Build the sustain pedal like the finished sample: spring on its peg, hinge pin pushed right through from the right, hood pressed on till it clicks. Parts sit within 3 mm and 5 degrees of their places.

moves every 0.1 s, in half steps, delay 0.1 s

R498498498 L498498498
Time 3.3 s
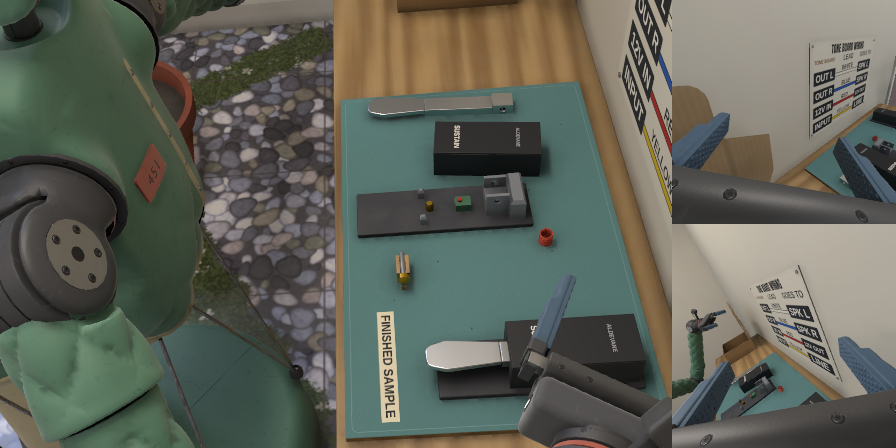C550 R544649345542507591588520458110e465757294 L531652542576507436437529428110e420745618

B496500500
B484500500
L494494501 B469500500
B457500500
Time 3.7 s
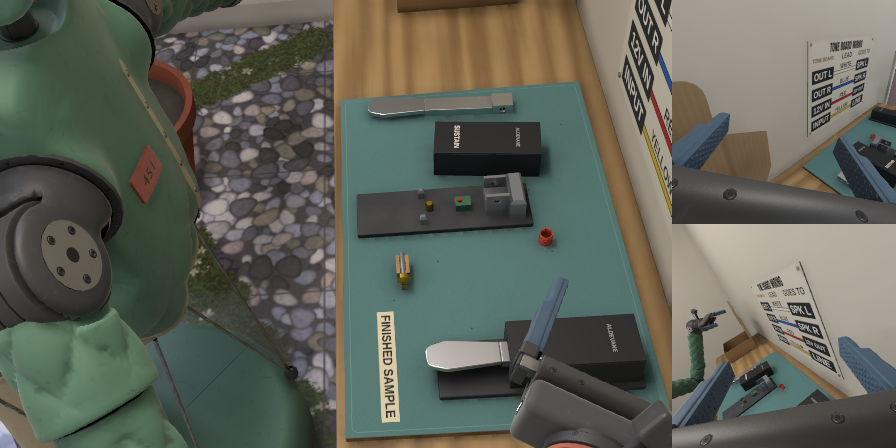C550 R541650345541507591588521458110e462757294 L527653542576507436437529428110e417745618

B447500500
B443500500
B443500500
B446500500
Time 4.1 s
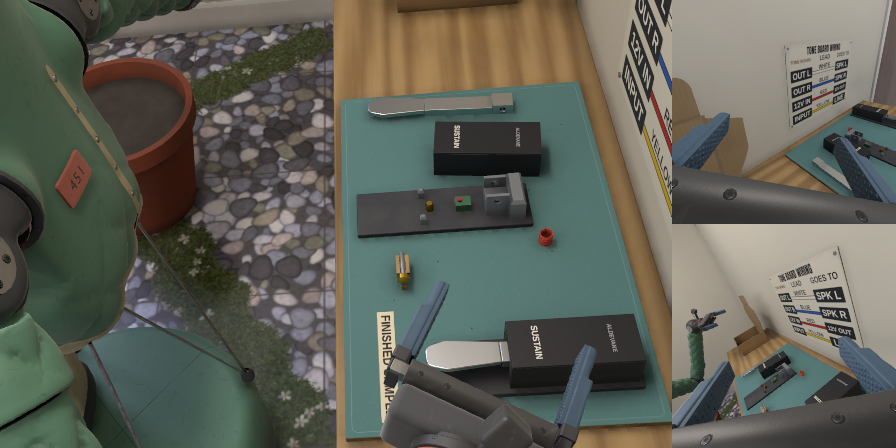C550 R517649345542507591588520458110e441757294 L503652542576507436437529428110e396745618

B456500500
R502500500 B468500500
B484500500
hold
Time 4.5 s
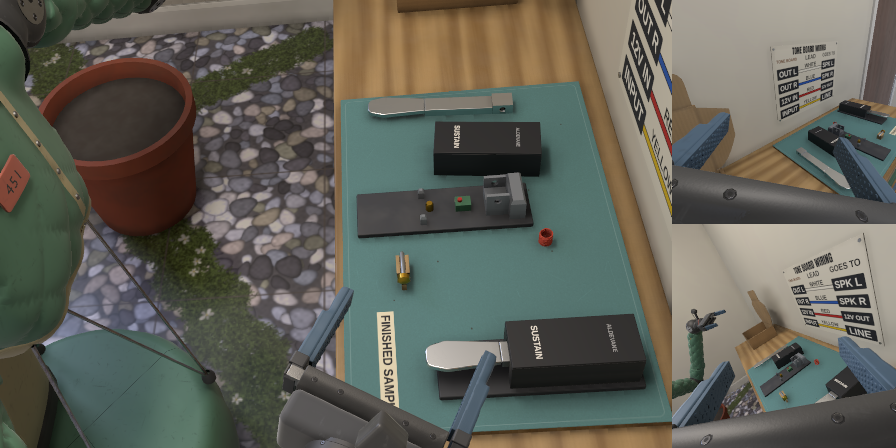C550 R500649345542507591588520458110e421757294 L486652542576507436437529428110e376745618

hold
hold
hold
hold
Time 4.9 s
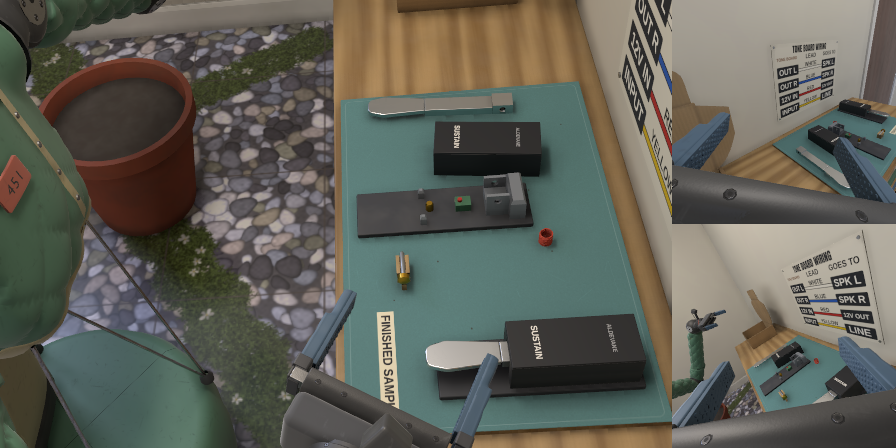C550 R501649345542507591588520458110e421757294 L487652542576507436437529428110e376745618

hold
hold
hold
hold
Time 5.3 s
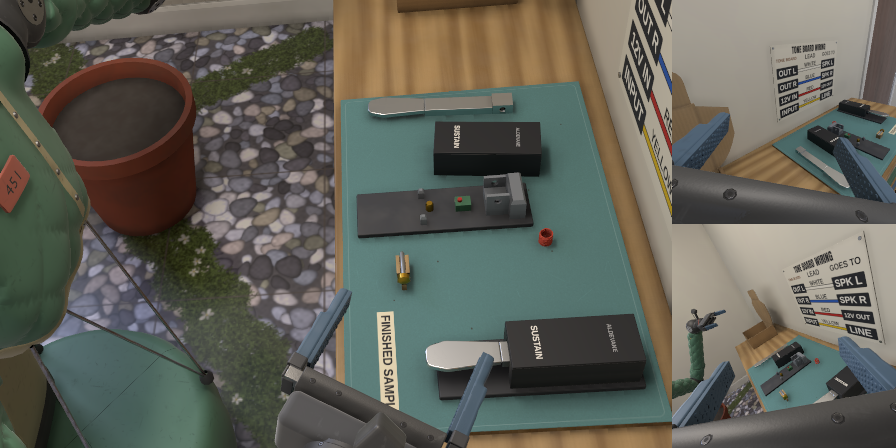C550 R500649345542507591588520458110e421757294 L487652542576507436437529428110e376745617

hold
Re495498494
Re475486471
Re454474449
Re445464438
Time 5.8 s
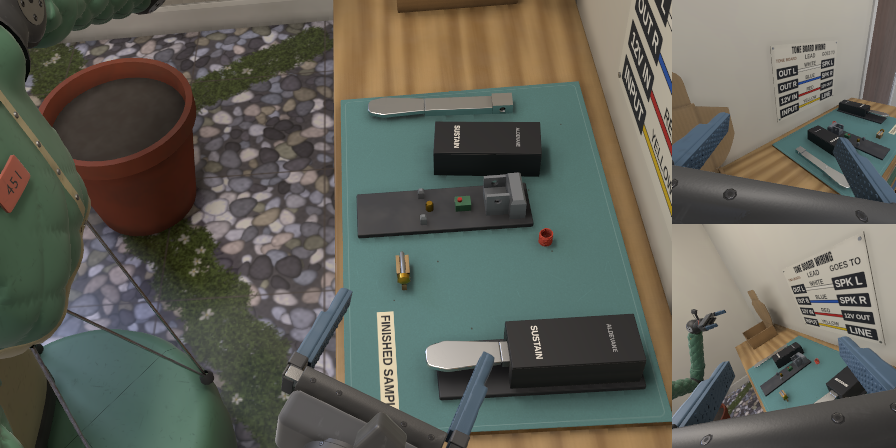C550 R501649345542507591588520458110e419756291 L487652542576507436437529428110e376745617

Re447462440
Re447458442
Re450456447
Re452454449
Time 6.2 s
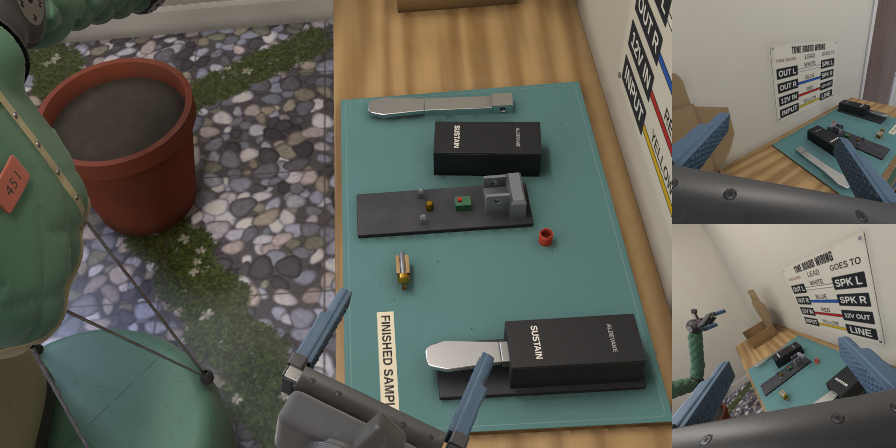C550 R500649345542507591588520458110e407747278 L487652541576507436437529428110e376745618

Re452450451
Re454448453
Re457446457
Re459444460
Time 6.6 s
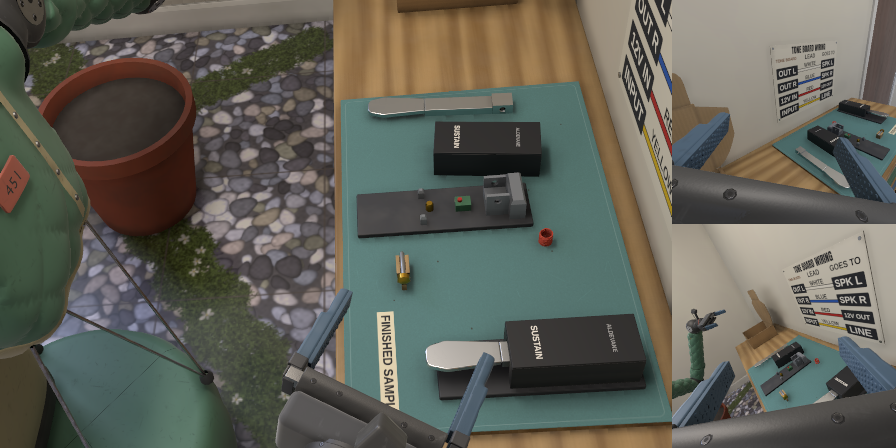C550 R500649345542507591588520458110e394734265 L487652541576507436437529428110e376745618

Re459442462
Re462442466
Re464440468
Re466438470
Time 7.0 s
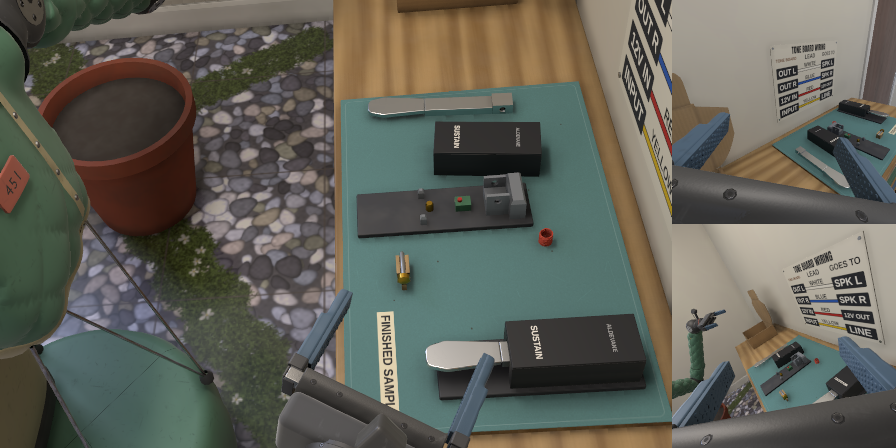C550 R500649345542507591588520458110e387725259 L487652541576507436437529428110e376745617

Re473452477
hold
hold
hold
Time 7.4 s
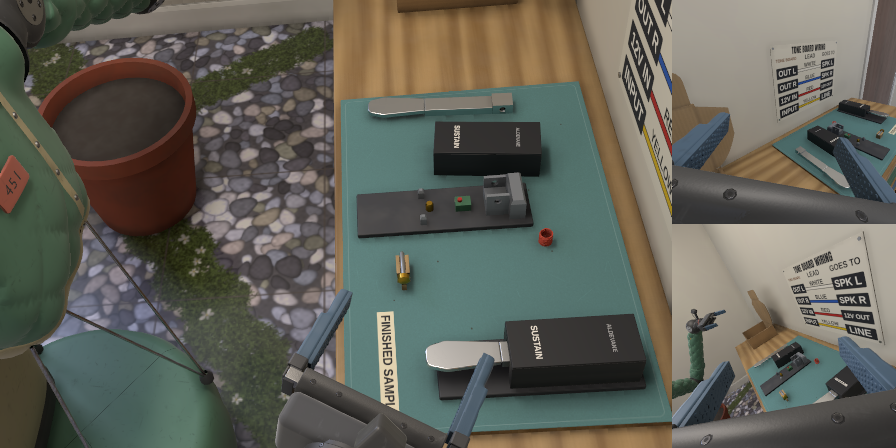C550 R500649345542507591588520458110e381715255 L487652541576507436437529428110e376745618

hold
hold
R511492527503498510500
R526486551506498519495e533428486
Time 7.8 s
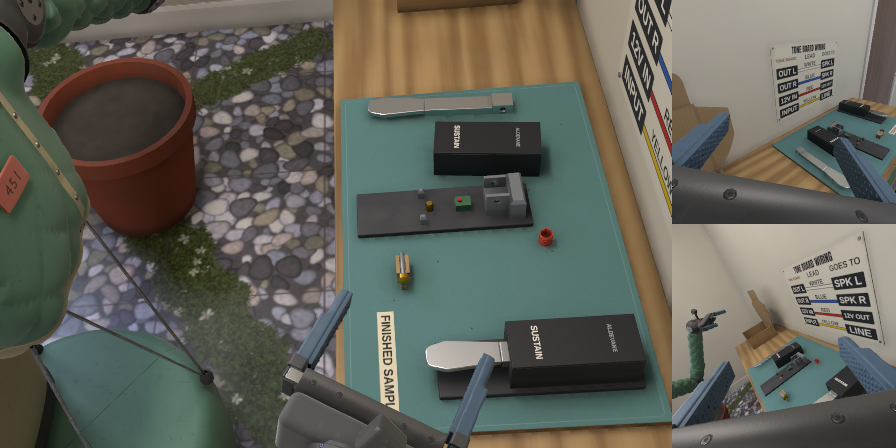C550 R501649345541507591588521458110e381715255 L487652541576507436437529428110e376745618

R528484555504498522500e548442495
R524488550504498522500e562490511
R524488548504500520500e575522524
R526488553504500520495e588532534
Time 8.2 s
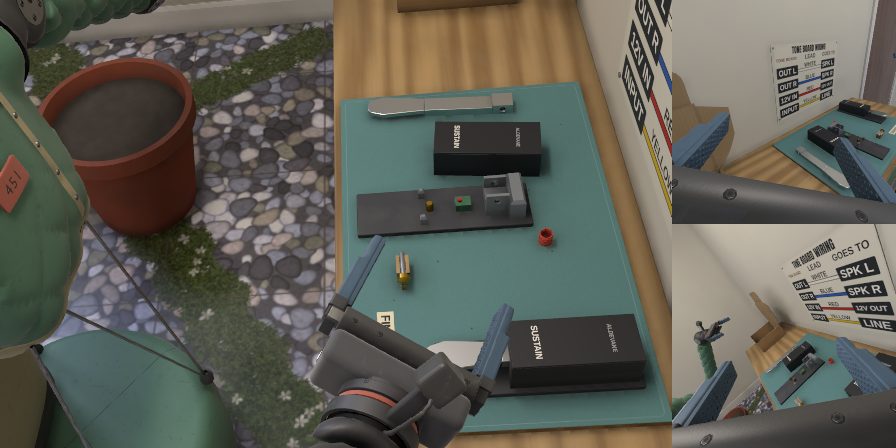C550 R508647358538511592584538461105e394708255 L487652541576507436437529428110e376745618

R534492569503502526500e610542550
R542496584499502530494e624540560
R545498594496504533500e619510555
R544500600494506535494e608478546
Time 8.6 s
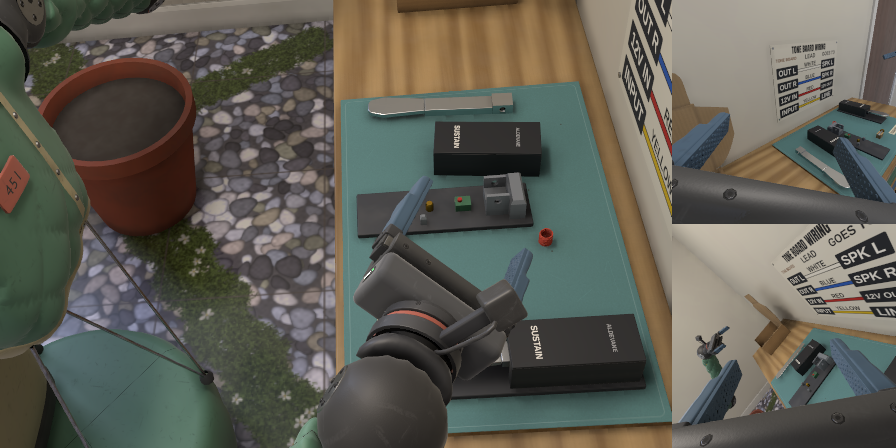C550 R516646372536517592575553460094e411714263 L487652541576507436437529428110e376745618

R541506596490508533500e598466543
R539512592488510532493e594464548
R539520590483512530500e592464552
R536526588479514529493
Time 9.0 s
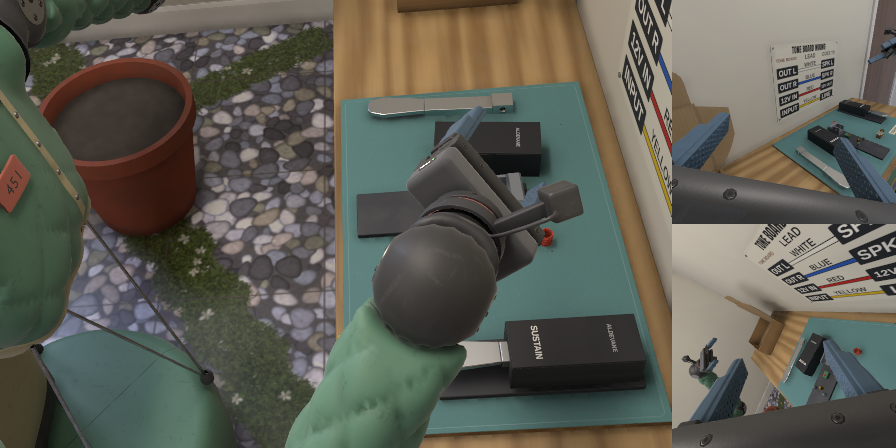C550 R525649392536533587558566452081e432707272 L487652542576507436437529428110e376745618

R532532583477516527500
R526536573474516523493
R521540564472518519500
R518544554472518515494
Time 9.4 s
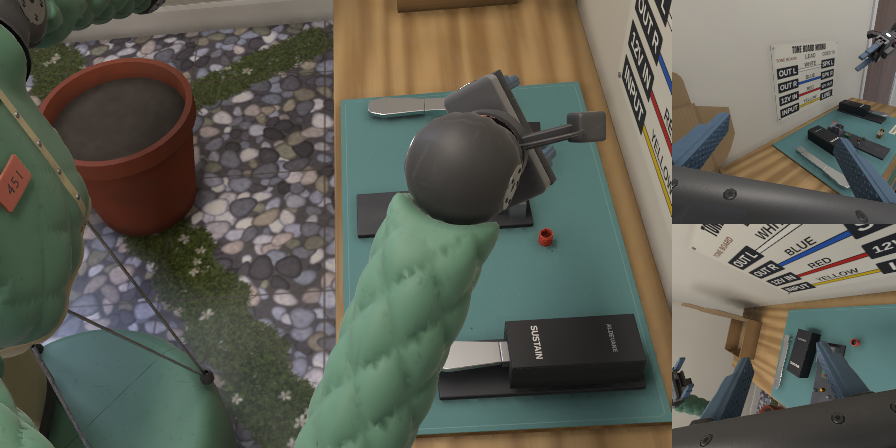C550 R532656410537554576539565435067e449699283 L487652542576507436437529428110e376745618

R515550547469518514500
R512554539469518512493
R510558533469520508500
R509562527468520506493
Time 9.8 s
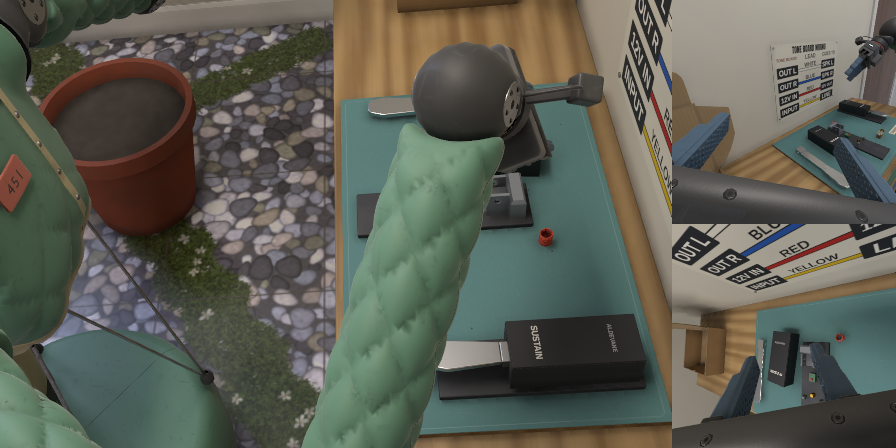C550 R536668420539573556523551417054e461691293 L487652542576507436437529428110e376745618

R506568521466518506500
R506570519466518504493
R508574513466518500500
R507580507466516498493
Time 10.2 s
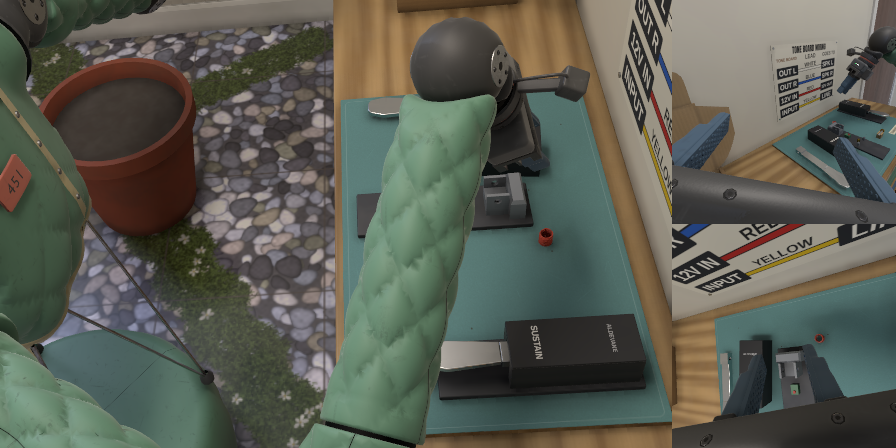C550 R538683425543585531509530405040e468688301 L487652542576507436437529428110e376745618

R506588499465514496500
R505588491469510493500
R502576484475506491500
R500556480481500492500
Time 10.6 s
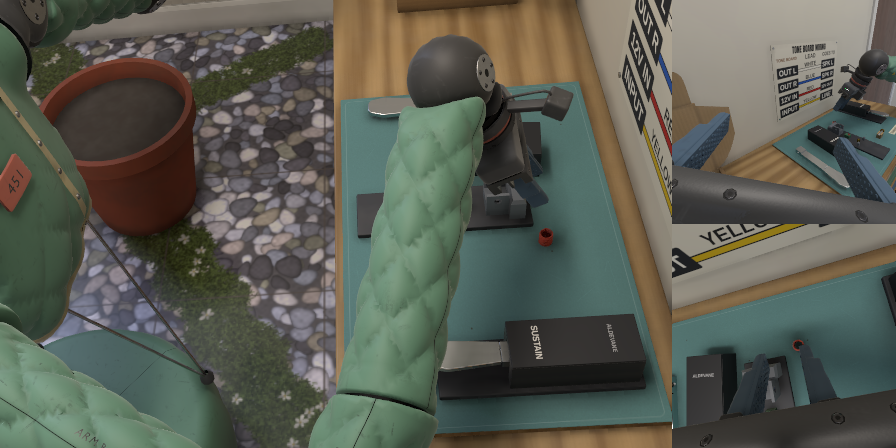C550 R540702425548588506501506400033e472688307 L487652542576507436437529428110e376745618

R498528484489498495500
R497506494498500498497
hold
hold
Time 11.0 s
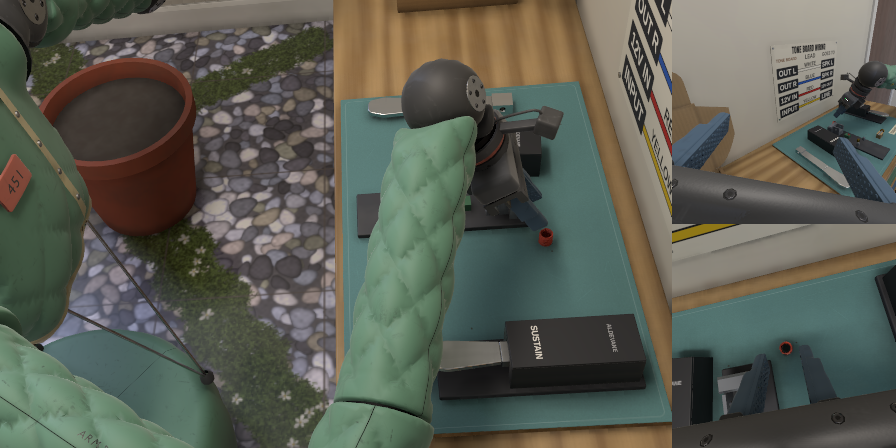C550 R540708423551586501501500400032e472690307 L487652542576507436437529428110e376745618

hold
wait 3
R498496496
R498494496
hold
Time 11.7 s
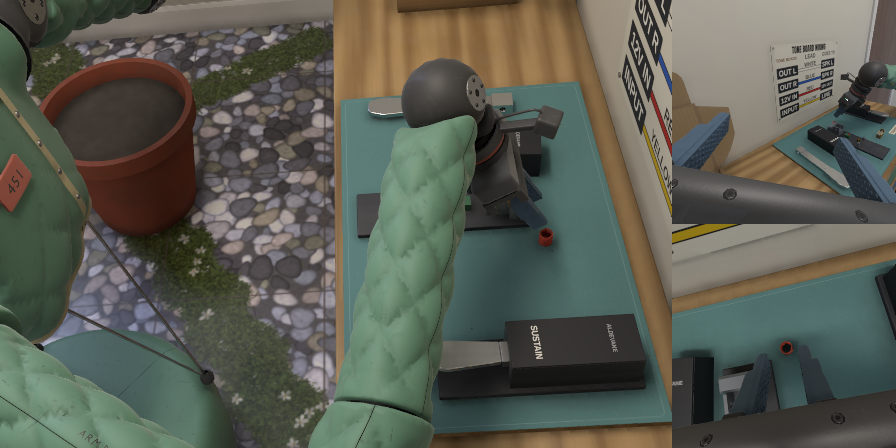C550 R540708423551586501501500400030e471690307 L487652542576507436437529428110e376745618

hold
hold
Re502484500
Re502462496
Re502448496
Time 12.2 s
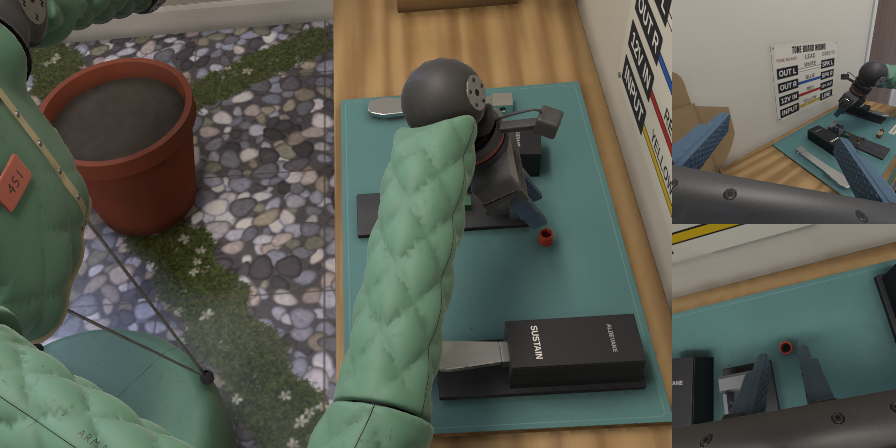C550 R540707423551586501501500400030e471688306 L487652542576507436437529428110e376745618

Re499450494
Re500450496
Re500450498
Re500454500 Le500500500
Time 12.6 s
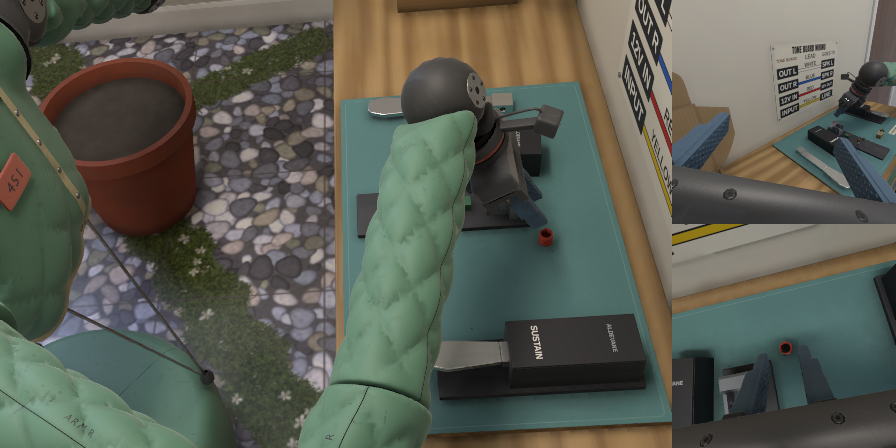C550 R540707423551586501501500400030e471676304 L487652542576507436437529428110e376745618

hold
hold
hold
R506516497
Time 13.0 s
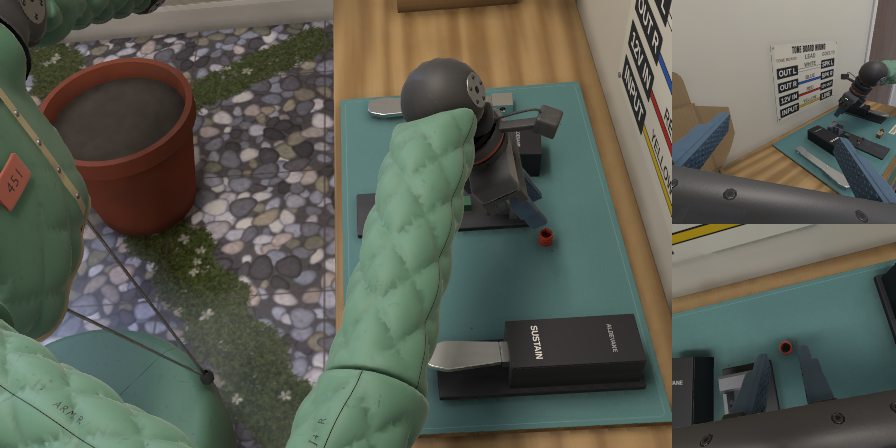C550 R539707423551586501501500400030e470670303 L487652542576507436437529428110e376745617

R514534498500500498500e505516506
R518542498
R516536500
R512532501
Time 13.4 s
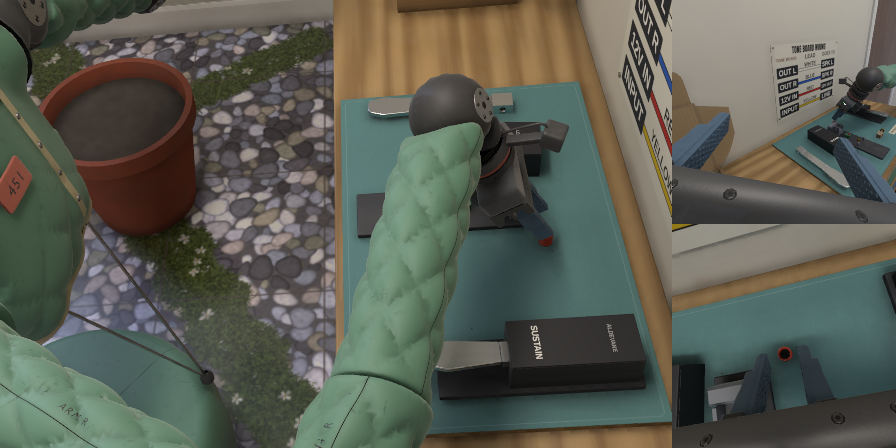C550 R542713422551586501501500400030e471672304 L487653542576507436437529428110e376745618

R510530499
R506516497
R502502498
hold
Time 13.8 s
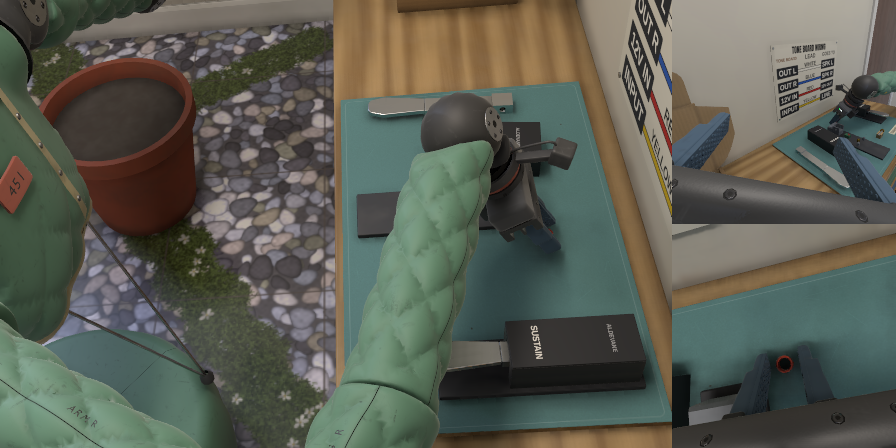C550 R545720423551586500501500400030e471676305 L487652542576507436437529428110e376745618

hold
R498496498500500500482
hold
hold
hold
